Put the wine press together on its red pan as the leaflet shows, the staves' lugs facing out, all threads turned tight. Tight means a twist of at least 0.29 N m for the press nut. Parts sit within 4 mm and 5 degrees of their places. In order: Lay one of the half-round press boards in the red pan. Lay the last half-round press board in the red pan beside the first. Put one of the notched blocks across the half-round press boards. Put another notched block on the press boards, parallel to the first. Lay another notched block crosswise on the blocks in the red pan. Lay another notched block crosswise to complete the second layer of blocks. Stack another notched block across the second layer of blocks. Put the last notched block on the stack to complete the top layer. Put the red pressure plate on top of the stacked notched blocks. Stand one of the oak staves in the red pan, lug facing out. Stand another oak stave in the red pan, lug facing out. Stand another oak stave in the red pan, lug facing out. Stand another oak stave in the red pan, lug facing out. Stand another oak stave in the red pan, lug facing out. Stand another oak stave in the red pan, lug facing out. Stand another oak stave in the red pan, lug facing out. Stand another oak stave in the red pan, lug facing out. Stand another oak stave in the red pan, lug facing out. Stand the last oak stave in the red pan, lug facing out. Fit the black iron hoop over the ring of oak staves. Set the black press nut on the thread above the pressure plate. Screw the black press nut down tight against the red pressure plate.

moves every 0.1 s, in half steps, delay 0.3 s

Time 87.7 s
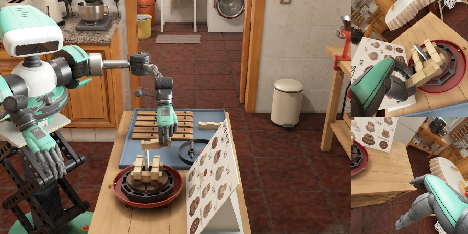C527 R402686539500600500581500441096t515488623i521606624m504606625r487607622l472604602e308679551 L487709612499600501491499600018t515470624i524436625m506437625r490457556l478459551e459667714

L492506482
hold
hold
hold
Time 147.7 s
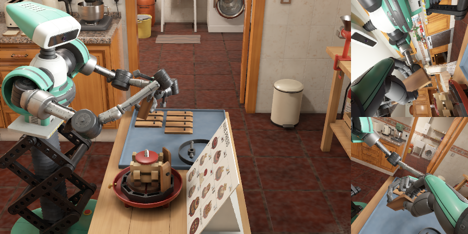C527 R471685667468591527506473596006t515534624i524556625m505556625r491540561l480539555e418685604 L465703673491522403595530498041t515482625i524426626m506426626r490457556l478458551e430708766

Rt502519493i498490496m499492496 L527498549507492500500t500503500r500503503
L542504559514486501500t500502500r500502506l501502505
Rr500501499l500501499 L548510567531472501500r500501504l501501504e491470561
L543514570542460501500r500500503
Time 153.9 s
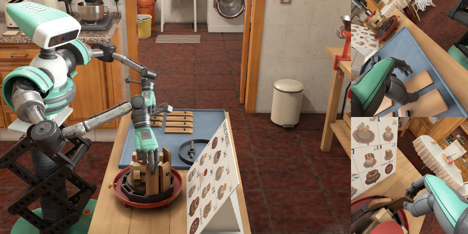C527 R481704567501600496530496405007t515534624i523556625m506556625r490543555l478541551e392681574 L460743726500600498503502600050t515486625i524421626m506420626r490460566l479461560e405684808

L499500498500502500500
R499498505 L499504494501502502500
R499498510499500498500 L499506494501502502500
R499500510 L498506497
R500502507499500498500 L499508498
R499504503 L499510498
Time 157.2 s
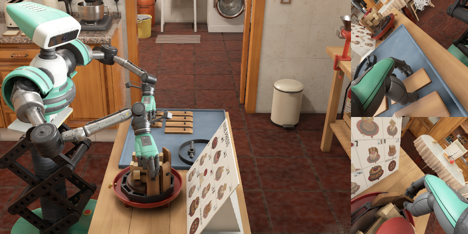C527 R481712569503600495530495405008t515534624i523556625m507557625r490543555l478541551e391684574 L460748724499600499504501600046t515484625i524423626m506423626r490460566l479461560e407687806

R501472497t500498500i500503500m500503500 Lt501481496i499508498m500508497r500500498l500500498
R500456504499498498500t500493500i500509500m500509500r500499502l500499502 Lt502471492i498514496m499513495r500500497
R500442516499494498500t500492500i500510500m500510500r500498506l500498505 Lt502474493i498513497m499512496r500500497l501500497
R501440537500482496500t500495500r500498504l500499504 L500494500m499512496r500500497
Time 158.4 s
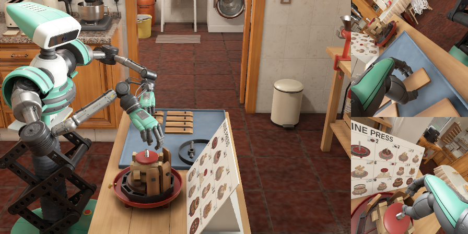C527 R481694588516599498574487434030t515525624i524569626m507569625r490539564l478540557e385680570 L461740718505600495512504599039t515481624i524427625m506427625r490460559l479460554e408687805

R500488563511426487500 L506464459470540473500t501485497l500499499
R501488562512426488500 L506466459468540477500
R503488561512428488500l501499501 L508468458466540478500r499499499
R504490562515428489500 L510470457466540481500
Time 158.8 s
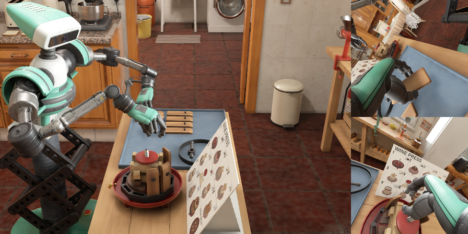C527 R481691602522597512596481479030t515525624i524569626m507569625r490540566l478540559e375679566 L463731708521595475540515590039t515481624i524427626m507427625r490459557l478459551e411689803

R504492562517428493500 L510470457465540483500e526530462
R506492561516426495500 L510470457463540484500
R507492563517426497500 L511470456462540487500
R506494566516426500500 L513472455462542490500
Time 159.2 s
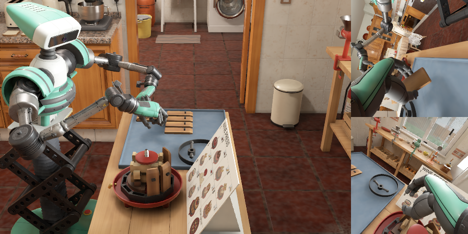C527 R480688616517594531592474528030t515525624i524569626m507569625r490540566l479539560e376681567 L465724698523582447566527570039t515481624i524427626m507427625r490458556l478458551e414695798

R506496566514428501500 L514472452461542493500
R505496569515428503500 L511474452463540496500
R504496574515428505500 L511472447464538498500
R504496581512432505500 L512472445468532500500
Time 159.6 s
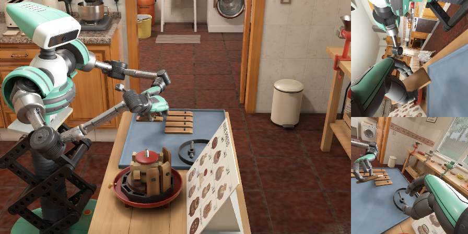C527 R480686630498589545566468567030t515525624i524569626m507569625r490540566l479539560e390687575 L467717689510562422585535539039t515481624i524427626m507427625r490458556l478458551e421702787

R502498591509442504500e579470588 L508474442476524502500
R499504586506456506500e558474575 L505480449485516502500
R495508568502476503500 L500488461493508500500
R494508541501492502500 L498496473
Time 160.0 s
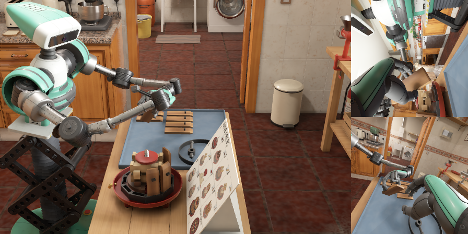C527 R480686645472584546528461588030t515525624i524569626m507569625r490540566l479539560e410685592 L469711677489540409592540506039t515481624i524427626m507427625r490458556l478458551e430706768

R496504516 L497498488500500500500
hold
R500500500500500500500
hold
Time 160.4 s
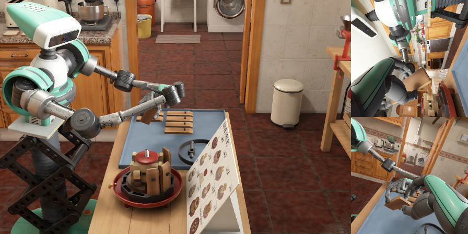C527 R479687657463583543515460590030t515525624i524569626m507569625r490540566l479539560e418683603 L469708670483536408592540499039t515481624i524427626m507427625r490458556l478458551e434705758

hold
R495516507501500502500t500505500i500495500m500494500
R491532517
R490532518501500502500t500505500i500494500m500494500
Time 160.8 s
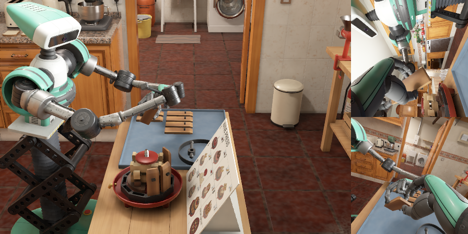C527 R479687658463583543515460590030t515525624i524569626m507569625r490540566l479539560e418683603 L469708670483536408591540499039t515481624i524427626m507427625r490458556l478458551e434705757

R491520512t500504500i500494500m500494500
R494510506t500504500i500494500m500494500
Rt500504500i500494500m500494500
Rt500504500
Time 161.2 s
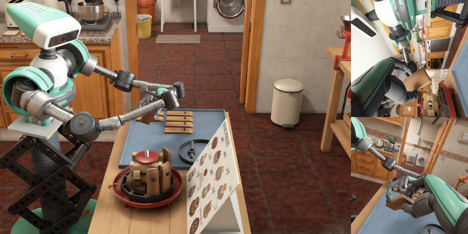C527 R477692660462582543515460590018t515530624i524563626m507563626r490540566l479539560e417687603 L469709670483536408591540499039t515481624i524427626m507427625r490458556l478458551e434705757

Rt500501500i500499500
Rt501512496i499494498m499494497r500500499l500501499
Rt503522491i498489495m499490494r500500497l500500497
Rt503523491i498489495m499489494
Ri498489496m499489495r500500497l501500497
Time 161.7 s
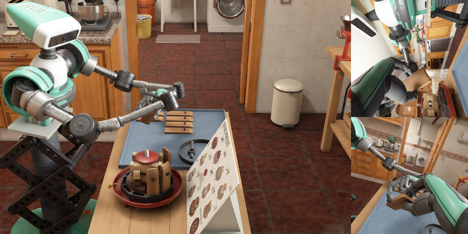C527 R477693661462582543515459590010t515533625i524557626m507557626r490540566l479539560e416688602 L469709670483536408591540499039t515481624i524427626m507427625r490458556l478458551e434705757

Rt502522492r500500497
Rr500500497l501501498
Rt502521493r500500497l500500498
R499498498t502519493i498490496m499490495r500500497l500500498
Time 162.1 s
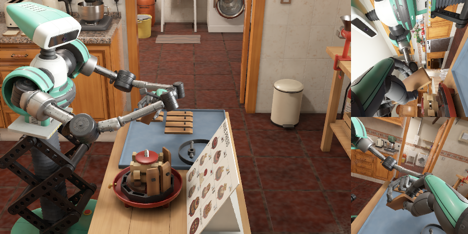C527 R477693661462582543515459590007t515535624i524556625m507556625r490540563l479539557e416688602 L469708670483536408591540499039t515481624i524427626m507427625r490458556l478458551e434705757

Rt502517494i498491497l500500498
Rt502515495i498492497m499492496r499501498l500501498
Rt501514495
Rr500501498l500501499
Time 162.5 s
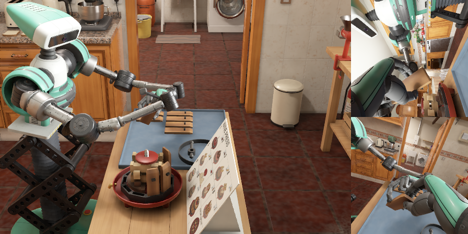C527 R477693661462582543515459590007t515535624i524556626m507556626r491540559l479539554e416688602 L469708670483536408591540499039t515481624i524427626m507427625r490458556l478458551e434705757

Rt501513496i498493498m500493497r500501499l500501499 Lt501493499i500504499m500504499
Rt502515495i498493497 Lt500499500i500500501m500501500
Rt502516495i498492497m500492497r500501499l500501499 L499498503t500501500i500499500m500499500
Rt502515495r500501499 Lt500501500i500498500m500498500
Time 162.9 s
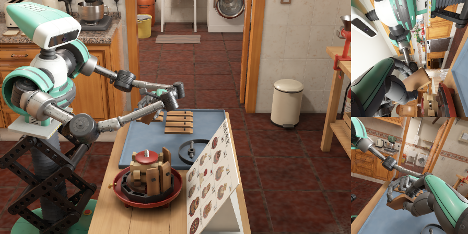C527 R477693660462582543515459590007t515534624i524556625m506556625r490541557l479541552e416688602 L469708670483536408591540499039t515481624i524427626m507427625r490458556l478458551e434705757

Rm499492496r500502499 L502496511t500502500i500498500m500498500e502492508
L506490522t500502500i500497500m500497500e502490515
R506498494 L521482532t500503500i500495500m500495500r500500503l501502502e506484510
R518496483500502500500 L541474534t500502500r500501504l501503503e517474493
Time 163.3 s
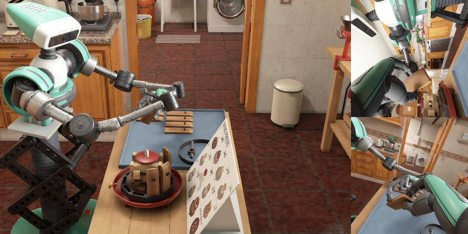C527 R477693660462582543515459590007t515534624i523556625m507556626r490542556l478542551e416688602 L469708670483536408591540499043t515484625i524425626m507425626r490458556l478458551e434705758

R537492464498510497500 L559470530502498499500t500501500i500498500r501503505l500502505e524460481
R555494444493524495500 L565472524508492498500r500501505
R562498427486542492500 L562472519518482499500r500500504l500500503
R559500419481558488500 L558472520531468498500r500499503
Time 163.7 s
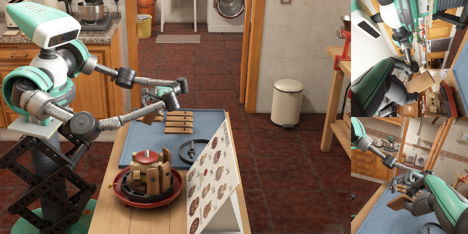C527 R479693658463582544516459590007t515534624i523556625m507556625r490543556l478542551e417687603 L475704677484536408591540499051t515486625i524420626m507420626r490459559l479461554e436702759

R550502415477568488500 L553474523541456499500r500500502l501500502
R542502413473570490500e443500427 L546478527547450501500r500500502
R535504410473570493500 L543484530548448507500l501500502
R529506407472570496500 L539492535548448511500
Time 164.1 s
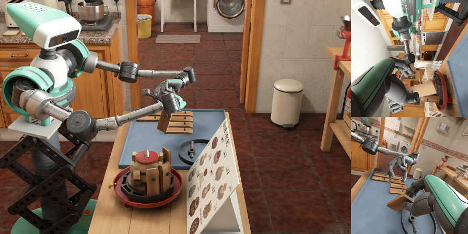C527 R493693644482588544542467584007t515534624i523556625m507556625r490543556l478542551e416683598 L489700681498550414590538520051t515486625i524420626m507420626r490460564l478461557e440693758

R521510405472572500500 L533502536546448515500l500500501e494464545
R513512404474572503500 L527514538545448518500e494466541
R504512405474570506500t501516495m499493497 L519524540541450522500e494472534
R496516403476568510500 L511534538539450528500
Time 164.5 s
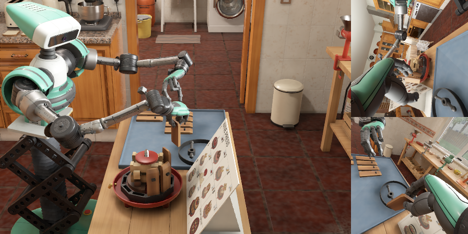C527 R501695625504596529578479559007t515534624i523556625m507556625r490543556l478542551e405682585 L498698689521577440573529562051t515486625i524420626m507420626r490460566l479461559e439687769

R487516406478560510500 L506540534537448532500
R478520411484546509500 L501546530536448534500
R472522428490530506500 L498552529529452534500
R475522450495514503500t501515495i499493497 L496558528523460531500
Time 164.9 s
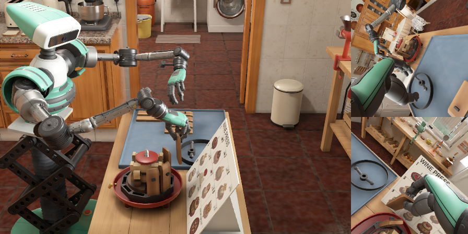C527 R503698604508599508598491518007t515534624i523556625m506556626r490543556l478542551e398678577 L502705698521594474540516590051t515486625i524420626m507420626r490460566l479461560e438681775

R483516475497504502500 L493568527515472521500
L490580527507486512500
L490590522503494505500e485526518
R500498500 L490598518e485528514
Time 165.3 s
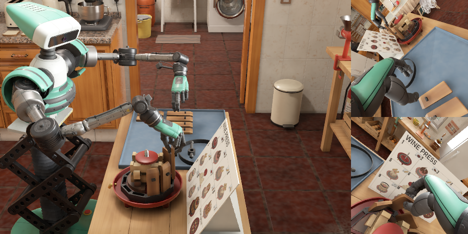C527 R498702590505600501600495500007t515534624i523556625m506556626r490543556l478542551e392678573 L500717705503600497507503600051t515486625i524420626m507420626r490460566l479461560e437680777

L493588511
Rt501516494i499492497m500492496 L494566506
L498538501
hold
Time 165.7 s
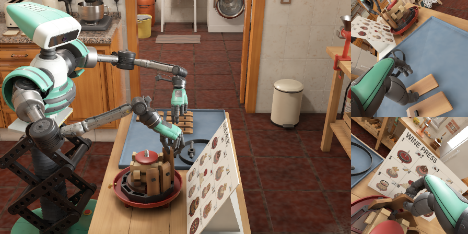C527 R498703590505600500600495500007t515534624i523556625m506556626r490543556l478542551e391678573 L498736710499600499503501600051t515486625i524420626m507420626r490460566l479461560e434685780

Rt501517494 L500502500
Rm499491495
Rt501518494i498492497
R498500501 L499500498
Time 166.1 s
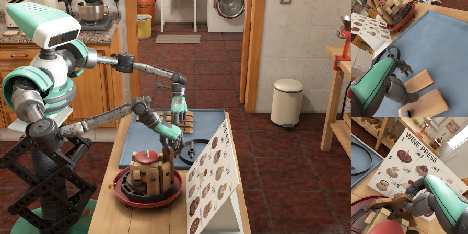C527 R498703590505600500600495500007t515534624i524556625m507556626r490543556l478542551e391678573 L498743710499600499503501600051t515486625i524420626m507420626r490460566l479461560e433689780

R494500501497502499500i498491497 L498504497
R492502502t501519493 L497506495
R489504502497502499500 L498506497
R491504501497500499500 L499508498
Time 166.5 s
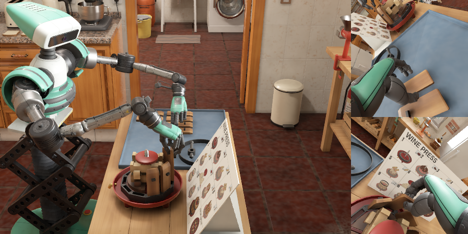C527 R497703590505600500600495500007t515534624i524556625m507556625r490543556l478542551e391678573 L498743710499600499503501600051t515486625i524420626m507420626r490460566l479461560e433689780

R496506500497500499500 L498510501
R498508501t502518494i498492497 L498510501
R498508501 L500510500
R498508501 L500512500
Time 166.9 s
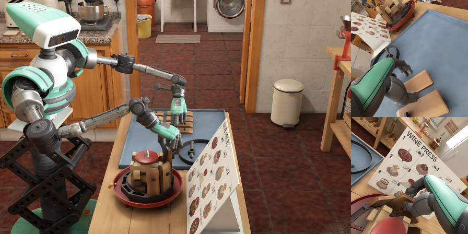C527 R496704590506600498600494499007t514534624i524556625m507556625r490543556l478542551e389678572 L497745709499600499503501600051t515486625i524420626m507420626r490460566l479461560e433690779

R500510500 L499508498
R500510500 L500504496
R500510500t502517494m499491496 L499502494
R498510501 L499502494
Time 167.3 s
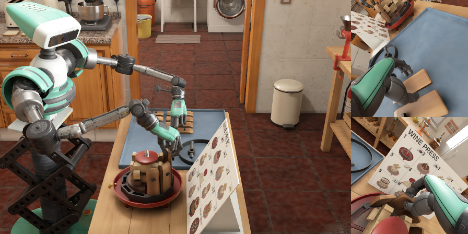C527 R496706590505600497600495499007t514534624i524556625m507556625r490543556l478542551e389679572 L497747709499600499503501600051t515486625i524420626m507420626r490460566l479461560e433691779

R498510501t502516494 L500502496
R500510500 L499502498
R500512500 L500504500
R500512500t502517494e496496498
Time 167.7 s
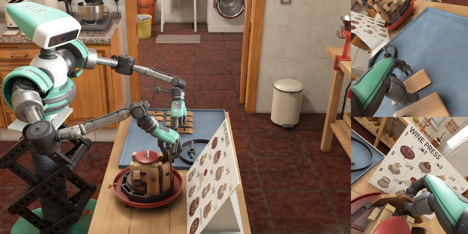C527 R496709590505600497600494499007t514534624i524556625m506556625r490543556l478542551e388680572 L497748708499600499503501600051t515486625i524420626m507420626r490460566l479461560e433691778

R500510500 L500502500
R499508498t502519494
R497510499
R498508501t502518494
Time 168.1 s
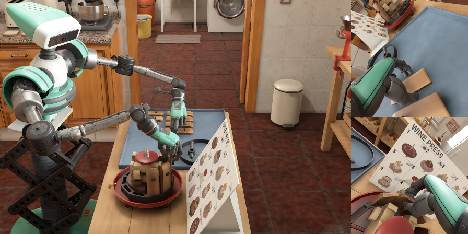C527 R496711590505600497600495499007t515534624i524556625m506556625r490543556l478542551e388680572 L497748708499600499503501600051t515486625i524420626m507420626r490460566l479461560e433692778

Rt502517494 Lt500499500
Rt502516494
R500502500i499492497
Rt501513496i499494498m499493497 Lt500498500i500502500m500502500
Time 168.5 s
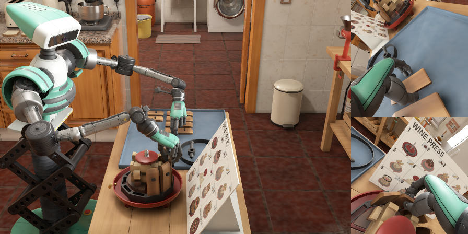C527 R496713590506600497600494499007t515535624i524556625m506556625r490543556l478542551e387680571 L497748708499600499503501600051t515486625i524420626m507420626r490460566l479461560e433692778

R502502499t500506499i499497499m500497499 Lt500495500i500506500m500506500
R503502501t500499500i499500500m500501500
R504500500i500501500 Lt500495500i500506500m500506500
R504498500t500499500i500502500m500502500 Lt500496500
R503486501t500499500i500503500m500502500 Lt501490498i499506498m499505498r500500499l500500499
R501470502t500496500i500505500m500505500 Lt502478495i498511497m499509496r500500497l500500497
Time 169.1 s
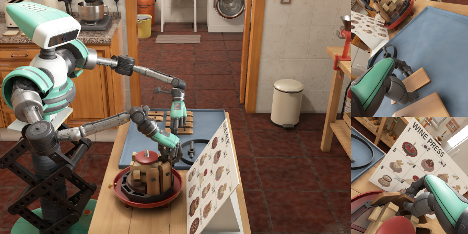C527 R496713590506600498600494499009t514533624i523557626m506557626r490543556l478542551e388680572 L497748708499600499503501600043t515483625i524425626m507425626r490460566l479461560e433692778

R501458509t501491500i500511500m500511500r500499502l500499501 Lt502473493i498513497m499512496l501500497
R498452520500498500500t501493500r500498506l501498505 L498498501t502476494m500510497r500500497
R491454544503486498500r500498504l500498504 L497486499499502498500m500511497r500500497l501499497
R487456568506472494500r500499506l501499506 L493470495498504497500t501478495
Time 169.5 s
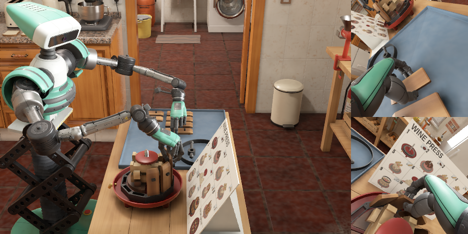C527 R497710590505600497600495499014t514531624i523560626m506560626r490543556l478542551e389680572 L497749708499600499503501600039t515482624i524427625m506427625r490460565l478461558e433692778

R482462580511456491500r500499505l500499504 L482452485494512490500t501480495i499512497m500510497r500500497l500500498
R481466583516444491500l500499504 L469440479491522480500t501481496i499511498m500509498r500500497l500500498
R482468580518436492500l500500502 L460440475482534469500t501483497i499510499m500508498l500499498e481488539
R484472579519434493500r500500501 L457444474473544462500t501484497i499509499r500499498l500499498
